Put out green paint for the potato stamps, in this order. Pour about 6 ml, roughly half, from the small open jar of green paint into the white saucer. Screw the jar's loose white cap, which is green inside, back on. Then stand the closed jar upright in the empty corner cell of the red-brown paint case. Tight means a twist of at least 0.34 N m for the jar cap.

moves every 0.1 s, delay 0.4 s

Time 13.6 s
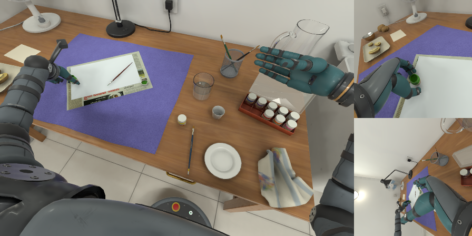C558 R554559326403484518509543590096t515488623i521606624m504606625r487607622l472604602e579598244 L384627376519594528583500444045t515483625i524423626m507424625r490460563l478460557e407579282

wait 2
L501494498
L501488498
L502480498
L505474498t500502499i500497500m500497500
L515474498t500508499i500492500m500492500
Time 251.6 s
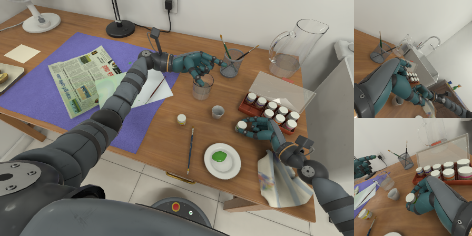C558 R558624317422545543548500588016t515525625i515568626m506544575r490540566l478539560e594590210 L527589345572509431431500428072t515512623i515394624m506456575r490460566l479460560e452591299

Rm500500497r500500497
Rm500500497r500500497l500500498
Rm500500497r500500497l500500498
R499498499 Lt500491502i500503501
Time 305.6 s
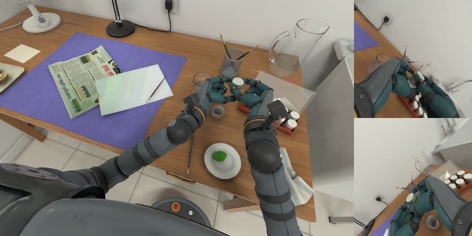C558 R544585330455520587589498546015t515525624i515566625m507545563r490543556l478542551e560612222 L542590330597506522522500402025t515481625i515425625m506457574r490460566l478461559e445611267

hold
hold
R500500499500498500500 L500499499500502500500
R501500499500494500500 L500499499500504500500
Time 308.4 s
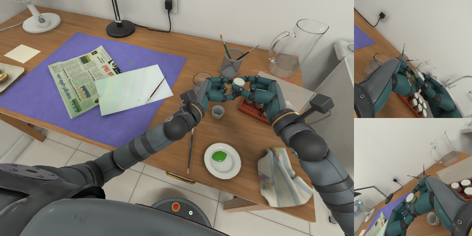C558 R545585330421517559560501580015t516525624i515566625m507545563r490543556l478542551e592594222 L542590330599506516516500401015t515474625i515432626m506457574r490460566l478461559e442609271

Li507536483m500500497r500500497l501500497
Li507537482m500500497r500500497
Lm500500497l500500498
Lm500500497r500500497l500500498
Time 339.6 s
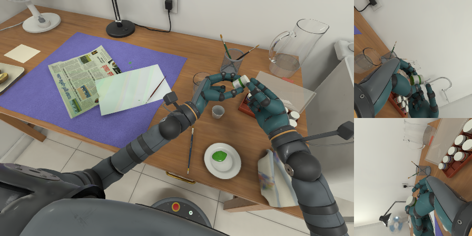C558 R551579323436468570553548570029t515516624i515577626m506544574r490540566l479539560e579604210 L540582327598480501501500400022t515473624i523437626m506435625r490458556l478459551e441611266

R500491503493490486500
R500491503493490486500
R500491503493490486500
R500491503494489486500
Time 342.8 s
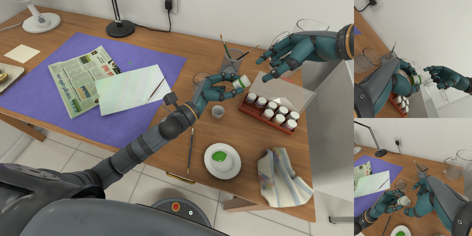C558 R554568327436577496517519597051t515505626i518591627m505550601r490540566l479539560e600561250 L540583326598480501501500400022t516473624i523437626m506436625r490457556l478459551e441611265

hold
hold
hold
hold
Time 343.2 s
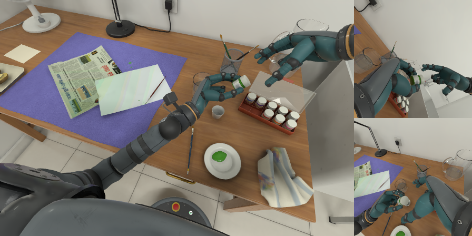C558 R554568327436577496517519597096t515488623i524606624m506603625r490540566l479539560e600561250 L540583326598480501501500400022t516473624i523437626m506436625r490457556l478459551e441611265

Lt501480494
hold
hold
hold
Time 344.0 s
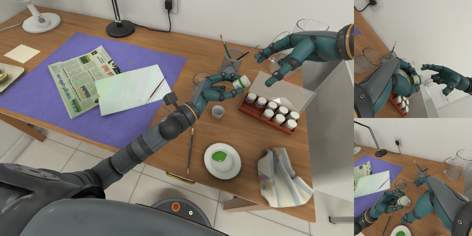C558 R554568327436577496517519597096t515488623i524606624m506607625r490540566l479539560e600561250 L540583326598480501501500400022t515473624i523437626m506436625r490457556l478459551e441611265

hold
R498501499t500504501i500497501m500499500
R497502499500501501500t500512502i500489501m500493500
R496504499499502501500t500517502i500485501m500488500
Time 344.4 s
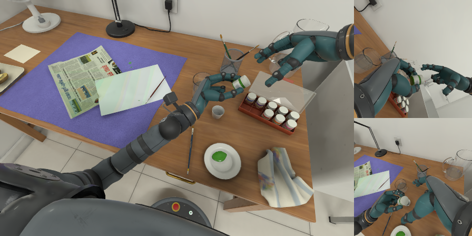C558 R554568327436577496517519597096t515488623i524606624m506607625r490540566l479539560e600561250 L540583326598480501501500400022t515473624i523437626m506436625r490457556l478459551e441611265

R496505499499502501500t500514501i500488500m500488500
R494506499498502501500t500511500i500489500m500488500
R494506499498502501500t500510500i500489500m500488500
R495506499499502501500t500505500i500495500m500488500
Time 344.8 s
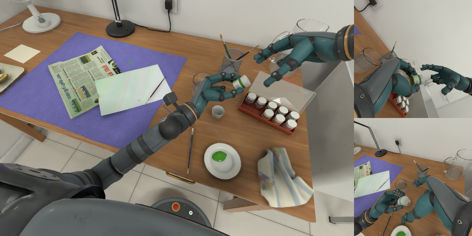C558 R553569327436577496517519597095t515493624i524601625m506604625r490540566l479539560e600562250 L540583326598480501501500400022t515473624i523437626m506436625r490457556l478459551e441611265

R495506499499503501500t500504500i500495500m500489500
R495506498498503501500t500503500i500495500m500495500
R494506498498502500500i500495500m500496500
R493506499498502500500t500503500
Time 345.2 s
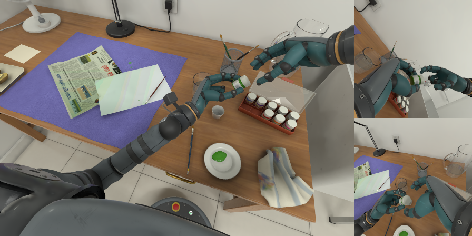C558 R551572327435575496520522596061t515510625i524584625m506588625r490540566l479539560e600563250 L540583326598480501501500400022t515473624i523437626m506436625r490457556l478459551e441611265

R493506499498502500500t500501500
R494506499499502500500t501507499i500496499m500496499r500500499l500500499
R495505499499502500500t500501500i500499500m500499500r499500500l500501500
R496503499t500501500i500501500m500501500r500500501l500500501
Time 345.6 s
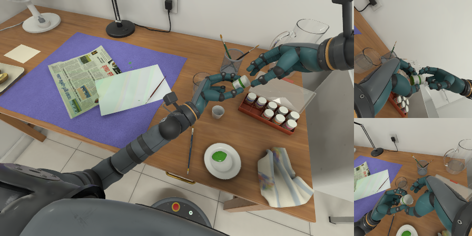C558 R549574326434575497523524594048t515514625i524577625m506578626r490540566l479539560e600564250 L540583326598480501501500400022t515473624i523437626m506436625r490457556l478459551e441611265

R496502499r500500501l500500501
Rt500499500
R499500499
hold
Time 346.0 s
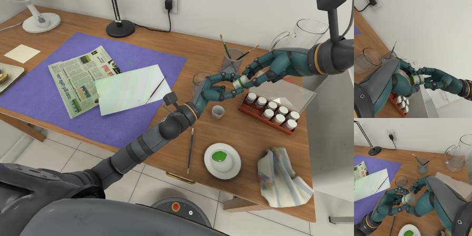C558 R547577326433574497526527593040t515519624i524574625m506574625r490540565l479539559e599566250 L540583326598480501501500400022t515473624i523437626m506436625r490457556l478459551e441611265

Lt501480494m500510495
Rt500504500i500497500m500497500
R499500499t500506500i500495500m500495500
Rm500495500
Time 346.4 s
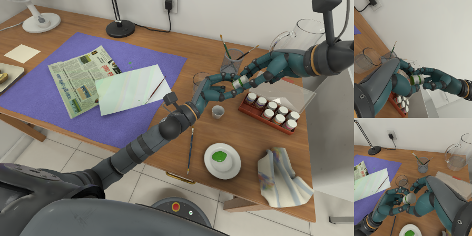C558 R546578326433574497526527593044t515517625i524576625m506576625r490540566l479539560e599566250 L540583326598480501501500400022t515473624i523437626m506436625r490457556l478459551e441611265

Rt500505500i500495500m500495500
R499500499t500505500i500495500m500495500
Rt500505500i500495500m500495500
Rt500500499i500495500m500495500
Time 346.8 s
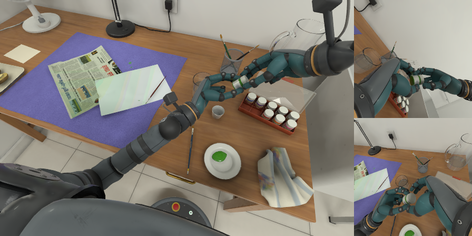C558 R546578326433574497526527593038t515520625i524574625m506574625r490540566l479539560e599566250 L540583326598480501501500400022t515474624i523437626m506436625r490457556l478459551e441611265

Ri500498500m501500500
Rt500510498i500498499m500497498r500500499l500500499
R499500499499500500500t501519496i499495498m500494497r500500497l501500497
Rt502523494i499492498m499491497
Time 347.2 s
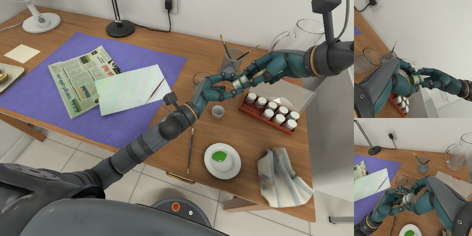C558 R546578326433574497526527593028t515525625i524568625m506568626r490540566l479539560e599566250 L540583326598480501501499400022t515474624i523437626m506436625r490457556l478459551e441611265

Ri499491498m499490497r500500497l501500497
Rt501520494r500500497l501500497
Rt502524492i498489496m500488495r500500497 Lt502476493i499513496m500511496
Rt504535485i497483494m500482492r500500497l500500498 Lt504464486i498519493m499517493r500500501
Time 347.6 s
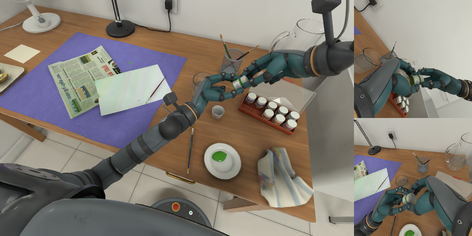C558 R546578326433574497526528593026t515526624i524567625m506567625r490540565l479539559e599566251 L540583326598480501501499400022t515474624i523437625m506436624r490457556l478459551e441611265

Rt504537484i497483494m500481492r500500497l500500498 Lt505462484i497520492m499518492
Rt504538483i497483494l500500498 Lt505462483i496521492m499519491
Rt503531489i498486496m499484494r500501498l500501498 Lr500499499
Rt502527490i498488496m499486494
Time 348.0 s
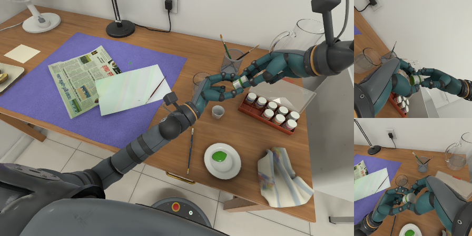C558 R546578326433574497526528592024t515527624i524566625m506567625r490540561l479539555e599566251 L540583326598480502501499400022t515474624i523437625m506436624r490457556l478459551e441611265

Rr499501498l500501499 Lt505461482i498522491
Rr499501499l500501499
hold
Rt503531488i498486496m500484493r500502499l500501499
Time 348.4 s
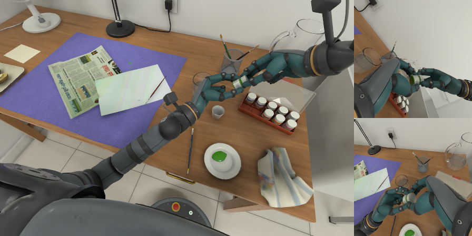C558 R546578326433574497526528592023t516528624i524566625m506567625r491540558l479540553e599566251 L540583326598480501501499400021t515473624i522437626m507436625r490457556l478459551e441611265

Rt503534486i498484495m500482492 Li496522491m498520491
Rt504537483i498482494m500480491
hold
Rt503532487i497486495m499483492 L498499499
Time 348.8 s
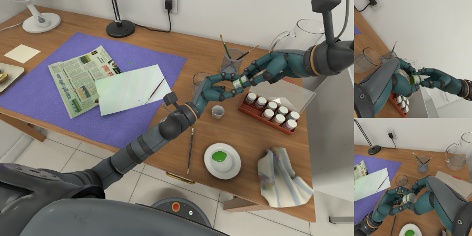C558 R546578326433574497526528592024t515527624i523565625m505567625r490541557l478541551e599566251 L540583326598480501501499400021t515472624i524437626m507436625r490457556l478459551e441611265

hold
Rt503534486i497485495m499482492
Rt504538483i498483494m499481491
hold
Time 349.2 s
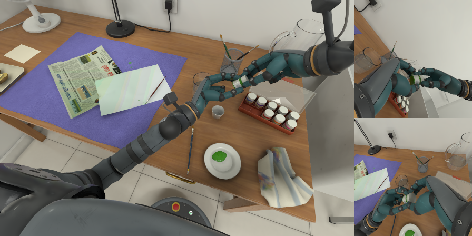C558 R546578326433574497526528592023t515528624i525565625m507567625r490543556l478542551e599566251 L540583326598480501501499400021t515473624i525438626m507436625r490457556l478459551e441611265

Ri497483494
hold
hold
hold
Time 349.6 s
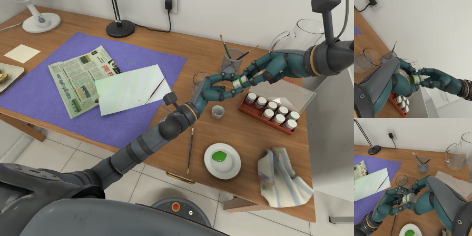C558 R546578326433574497526528592023t515528624i524565625m506567625r490543556l478542551e599566251 L540583326598480501501499400021t515473624i525438626m507436625r490457556l478459551e441611265

hold
hold
hold
hold
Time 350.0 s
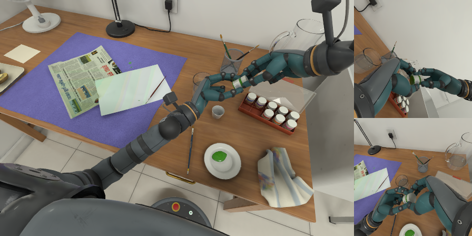C558 R546578326433574497526528592023t515528624i524565625m505566625r490543556l478542551e599566251 L540583326598480502501499400021t515473624i525438626m507435625r490457556l478459551e441611265

hold
hold
hold
hold
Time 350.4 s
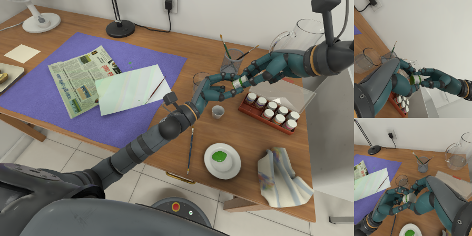C558 R546578326433574497526528592023t515528624i524565625m505566625r490543556l478542551e599566251 L540583326598480502501499400021t515473624i525438626m507435625r490457556l478459551e441611265

hold
hold
hold
hold
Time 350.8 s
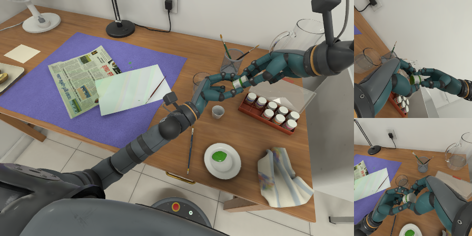C558 R546578326433574497526528592023t515528624i524565625m505566625r490543556l478542551e599566251 L540583326598480501501499400021t515473624i525438626m507435625r490457556l478459551e441611265

hold
hold
hold
hold
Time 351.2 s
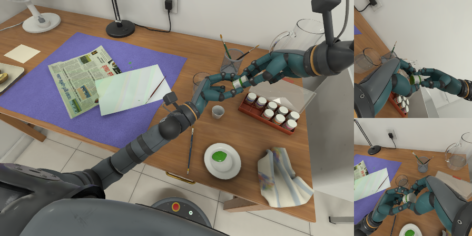C558 R546578326433574497526528592023t515528624i524565625m505566625r490543556l478542551e599566251 L540583326598480501501499400021t515473624i525438626m507435625r490457556l478459551e441611265

hold
hold
hold
hold
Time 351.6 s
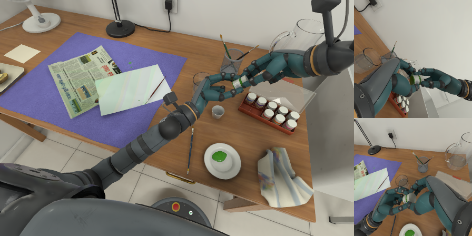C558 R546578326433574497526528592023t515528624i524565625m505566625r490543556l478542551e599566251 L540583326598480501501499400021t515473624i525438626m507435625r490457556l478459551e441611265

hold
R500500499497503499500
R500500499494506499500
R500500500493507500500
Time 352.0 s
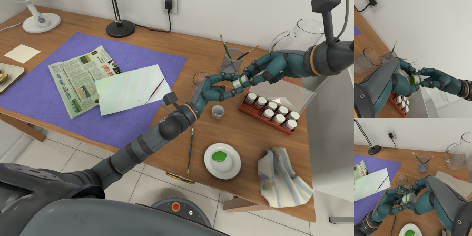C558 R546578326433574497526528592023t515528624i524565625m505566625r490543556l478542551e599566251 L540583326598480501501499400021t515473624i525438626m507435625r490457556l478459551e441611265

R500500500493508500500
R500500500492508499500
R500500499492507499500
R500500499492507499500
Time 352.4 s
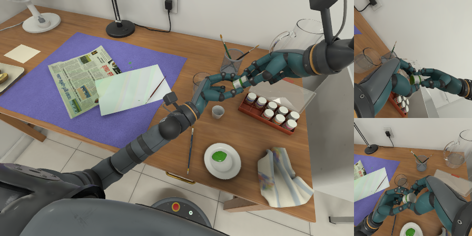C558 R546578326433574496530532590023t514528624i524565625m505566625r490543556l478542551e598565252 L540583326598480501501499400021t515473624i524438626m507436625r490457556l478459551e441611265

R500500499492508499500
R500500499492508499500
R500500499492507499500t510537484i497483494m500480491
R500501499492507500500
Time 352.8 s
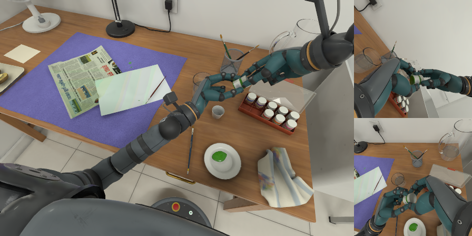C558 R546578327433574495539541582023t512528624i524564625m505567625r490543556l478542551e597563255 L540583326598480501501499400021t515473624i524438626m507436625r490457556l478459551e441611265

R500501499492507500500t513537484
R500500499494506499500
R500500499496504499500
R500501499497503499500t514538484
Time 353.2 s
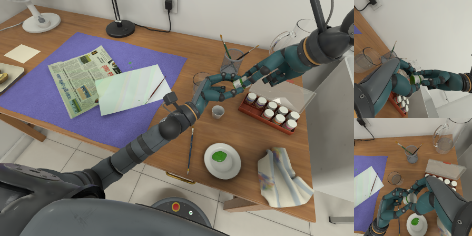C558 R546578327433574494548550572022t509528624i524564625m505567625r490543556l478542551e595561258 L540583326598480501501499400021t516473624i524438626m507436625r490457556l478459551e441611265

R500501499497503499500
R500501499497503500500t515538483
R500501498497503500500
R500501498497503499500t515538483i496483494
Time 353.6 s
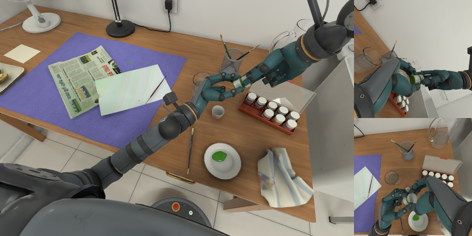C558 R546578327432573494553555564022t509528624i524563625m505567625r490543556l478542551e594559260 L540583326598480501501499400021t518472624i524437626m507436625r490457556l478459551e441610265

R499500499497503499500 L499499499501499500500
R499499499497503500500
R500500499497503500500
R499500499497503499500
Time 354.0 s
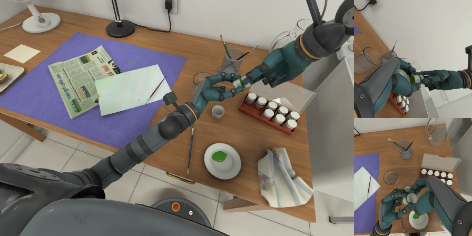C558 R546578327432573493556557560022t511528624i525564625m505567625r490543556l478542551e593559261 L540583326598480501501499400020t519472624i525438626m507436626r490457556l478459551e441610265

R499500499497503499500
hold
hold
Ri497479492 Lt498466484i497517493m498521490
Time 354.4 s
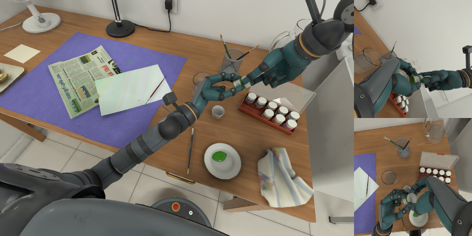C558 R546578327432573493558560556023t513528624i523565625m505567625r490543556l478542551e593558262 L540582326598479501501499400018t521471624i525439625m507436626r490457556l478459551e441611265

hold
Rt501535484i498477491m501483493 Lt496474487
Rt497534484 Lt496474487i496512495m502518492
hold
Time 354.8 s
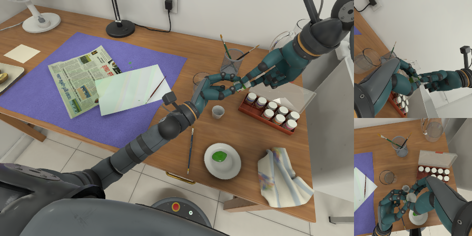C558 R547579326432573492560561553023t518528624i523566625m505566625r490543556l478542551e592558263 L540582326598479501501500400012t523466623i524443624m507436626r490457556l478459551e441611265

Rt495535484m501485494 Lt496473486
Rt493534485m501485495 Li497514493m496512494
Lt497475486
Rt492534484
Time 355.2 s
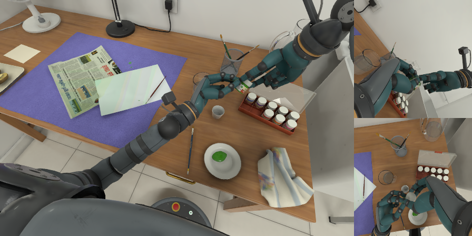C558 R547579326433574492560561552021t525529624i523567626m504564623r490543556l478542551e592558263 L539582327598479501502500400000t525458621i524449623m506441624r490457556l478459551e441611265

hold
Rt491534484m501485495
hold
Rt491534484i497478491
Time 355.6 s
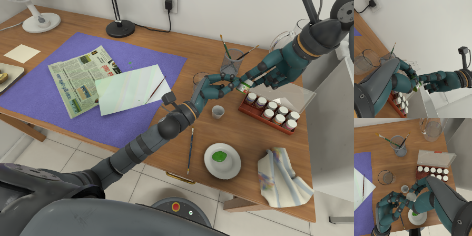C558 R547579326433574492561561551020t525530624i523566626m505564623r490543556l478542551e592558263 L539582327598479502502501400000t522457621i522448624m507447622r490457556l478459551e441611265

Rt498536484i497481492m500482493 Lt498481490i498515494m499503499
Rt506536485i497483493m500479492 Lt498487493i498513495m500499501r500501500
Rt511535486i497484494 Lt498492496i498510496m500497502r500501501l501500501
Lt499500500i497507497m500495503r500501502l501500502
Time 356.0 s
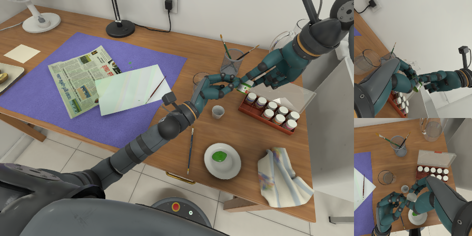C558 R547579326433574492560561552022t517528624i524565625m506567624r490543556l478542551e592558263 L540582327598480502502500400000t521454620i522446624m506453619r490457556l478459551e441611265

Rt514535486 Lt498504502i499505498m500493504r500501503l501501502
Lt498510503i500502499m501491504l500501502
Rt513536485m497479492 Lt498511504i500501500m501493504
Lt498504502i499505499m500500501r500500502l500500502
